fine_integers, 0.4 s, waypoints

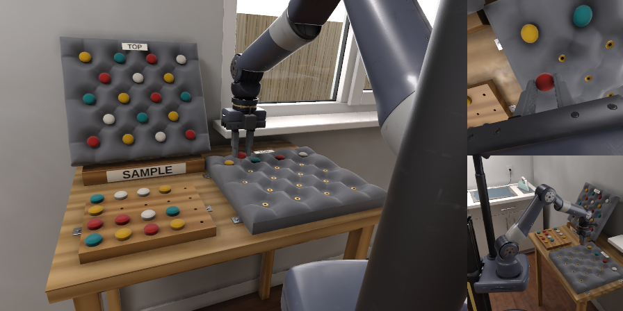R 546 232 75, 0 1 -100, 36 -93 -1, 28. Base. Camera -195 273 359, 93 -2 -37, -1 -100 5
54623,23205,7544,-30783,-5819,37,2835,0,0,0

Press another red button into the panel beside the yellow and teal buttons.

57128,19890,7584,-30818,-5823,-7,2088,9,-12,1
